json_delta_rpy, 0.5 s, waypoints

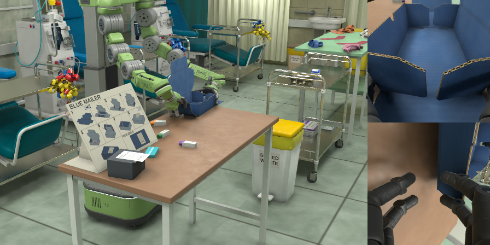R 553 -296 69, 1 75 -66, 1 66 75, 33, tips 18 -25 146, 18 24 147, -18 24 146, -18 -24 147. L 531 55 34, -1 -97 -25, -100 1 -1, 126, tips 19 93 134, 18 -86 139, -18 -83 141, -18 90 136. Base. Camera 1568 -2400 794, -41 86 -32, 90 43 0

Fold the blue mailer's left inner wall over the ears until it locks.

{"right": {"position": {"x": 1.6, "y": 100.9, "z": 9.8}, "rotation": {"roll": 2.9, "pitch": 0.0, "yaw": -0.1}, "thumb": {"thumb_x": 0.0, "thumb_y": -0.1, "thumb_z": 0.0}, "index": {"index_x": 0.0, "index_y": 0.8, "index_z": 0.0}, "middle": {"middle_x": 0.0, "middle_y": -0.4, "middle_z": 0.1}, "ring": {"ring_x": 0.0, "ring_y": -0.1, "ring_z": -0.1}}, "left": {"position": {"x": -0.1, "y": 0.5, "z": 0.0}, "rotation": {"roll": -0.1, "pitch": 0.0, "yaw": 0.0}, "thumb": {"thumb_x": 0.0, "thumb_y": -1.4, "thumb_z": 1.5}, "index": {"index_x": 0.0, "index_y": 2.9, "index_z": 1.8}, "middle": {"middle_x": 0.0, "middle_y": 0.8, "middle_z": 0.1}, "ring": {"ring_x": 0.0, "ring_y": -2.1, "ring_z": 0.5}}, "base": {"forward": -0.1, "left": 0.0, "turn_left": 0.0}}
